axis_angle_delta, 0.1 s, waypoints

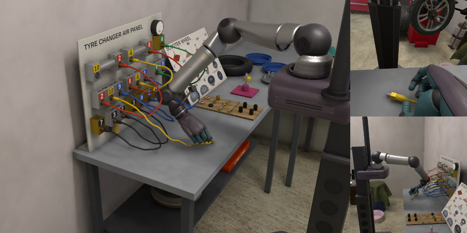R 401 56 830, -22 -42 -88, -89 46 0, 12, tips 18 28 106, 18 66 108, 6 43 74, -10 40 67, -21 39 59. Base. Camera -173 1310 1616, 44 -78 -45, -87 -50 1

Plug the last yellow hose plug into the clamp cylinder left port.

position: -0.8 -1.7 -2.6; rotation: 0.86 -0.40 0.32 6.1; gripper: 1.1; thumb: 0.0 -0.1 0.0; index: 0.0 0.0 0.0; middle: 0.0 0.0 0.0; ring: 0.0 0.0 0.0; little: 0.0 0.0 -0.1
base: 0.0 0.0 0.1
